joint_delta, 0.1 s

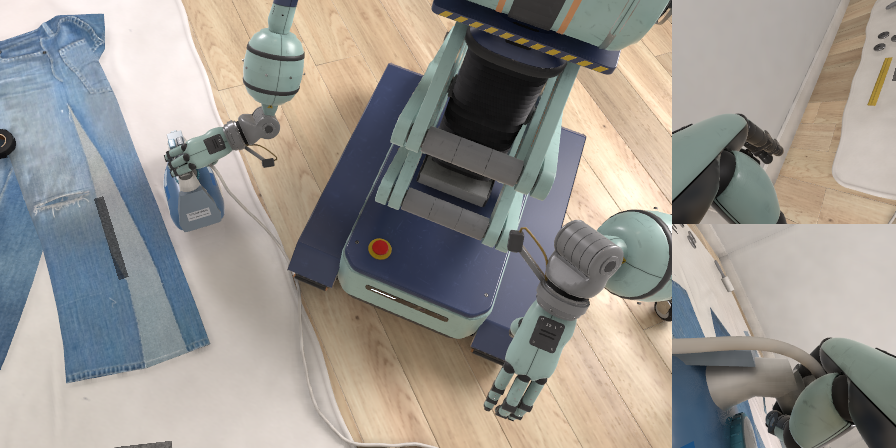R joints -22 37 -28 66 -76 -60 119, 245 -564 159, 22 -67 -70, 82 -25 51, 0, tips 22 43 120, 20 56 122, 5 46 122, -12 52 122. L joints 31 33 -42 120 19 -91 50, 511 151 474, 0 0 -100, -100 0 0, 96, tips 15 12 123, 21 -106 124, 4 -106 125, -13 -107 122. Torso joints 15. Camera 886 -38 1347, -49 -12 -87, -38 92 9

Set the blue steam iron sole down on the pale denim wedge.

R559472485464491514441500t497521490i500490496m500496498r500500500 L499501501501500501500500
